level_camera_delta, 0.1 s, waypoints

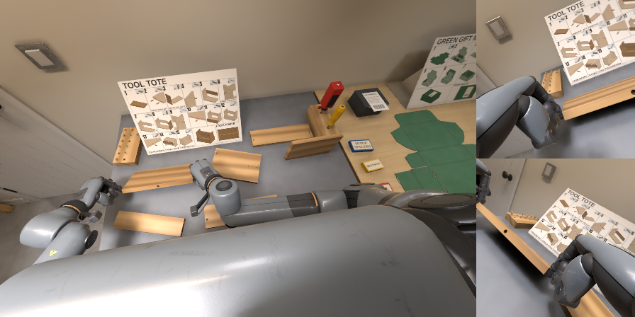R -151 619 247, -29 94 18, -46 -30 83, 0, tips 23 43 81, 23 45 123, 6 44 75, -13 40 67. L -422 618 197, 22 94 26, 30 18 -94, 0, tips 24 -44 81, 23 -45 123, 6 -44 75, -13 -40 67. Base. Head -9 62. Camera 699, 0 89 46, 100 0 0

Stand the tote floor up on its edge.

R496483511483499498500t502500499i501507502m500500500r500500500 L501479511482500497500t501501500i500500500m500500500r500500502 B500500500 E500499
